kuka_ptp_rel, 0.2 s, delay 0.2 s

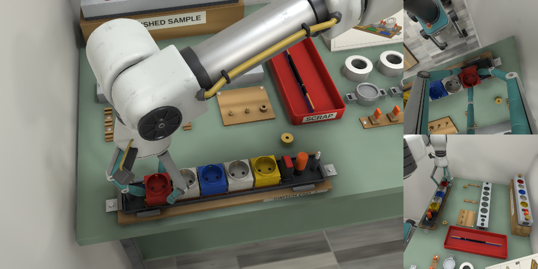R joints 116 7 -102 111 104 -75 68, 469 136 47, 0 0 -100, 85 53 0, 48, tips 0 -33 199, 23 13 198, -27 15 199. Torso joints 241. Camera 125 138 645, 58 -14 -80, -27 -96 -2

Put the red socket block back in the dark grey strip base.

PTP_REL {A1 0.33, A2 0.17, A3 0.52, A4 -0.08, A5 0.64, A6 -0.44, A7 -0.86}
GRIP(62.8)
SET_thumb({thumb_x 0.0, thumb_y -1.6, thumb_z 0.5})
SET_index({index_x 6.2, index_y 4.1, index_z 1.1})
SET_middle({middle_x -1.6, middle_y 1.1, middle_z 0.0})
